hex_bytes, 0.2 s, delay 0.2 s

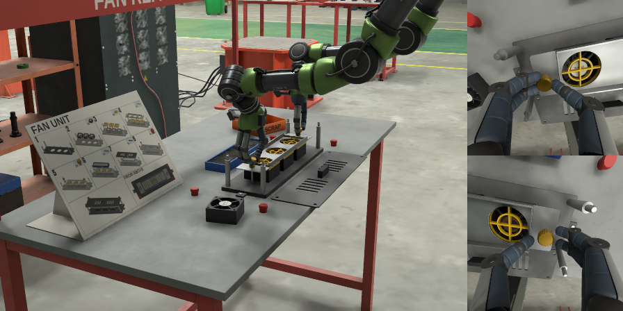R 206 558 1913, 1 100 1, 22 -1 97, 34, tips 0 -26 145, 12 25 146, -12 25 146. L 44 557 1612, 0 100 -1, 70 1 71, 15, tips 0 17 144, 12 -14 145, -12 -15 145. Base. Camera 647, 0 32 95, 100 1 0

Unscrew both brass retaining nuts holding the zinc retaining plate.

80B80A8067FB7F9CCCBB38008008008008008008008008008057FE7FF80B806315FF5800800800800800800800800800800800800
